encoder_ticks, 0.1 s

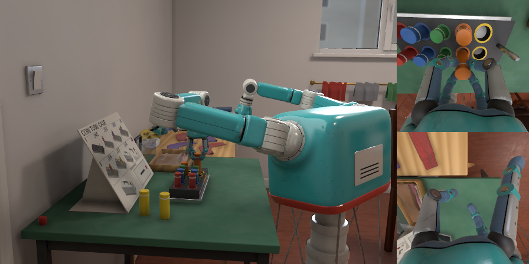R joints 93 47 -64 73 84 -90 -130, 619 -205 151, 25 4 -97, -97 9 -24, 31, tips 0 -22 123, 90 0 114, 0 22 123, -96 0 108. L joints 94 70 -73 116 -76 89 64, 423 237 121, 0 -1 -100, 100 -4 0, 22, tips 0 18 122, 18 0 122, 0 -17 122, -17 0 123. Torso joints 308. Base. Camera -619 1163 481, 73 -65 -19, -66 -75 1
3103,2587,1324,2882,3008,1029,569,31,0,-22,123,90,0,114,0,22,123,-96,0,108,3121,2842,1212,3362,1180,3055,2774,22,0,18,122,18,0,122,0,-17,122,-17,0,123,308,0,0,2048

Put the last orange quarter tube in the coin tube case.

3103,2587,1324,2882,3008,1029,569,31,0,-22,123,94,0,111,0,22,123,-96,0,109,3117,2839,1210,3361,1175,3052,2774,7,0,2,114,-3,-3,110,2,2,112,6,-3,109,308,0,0,2048
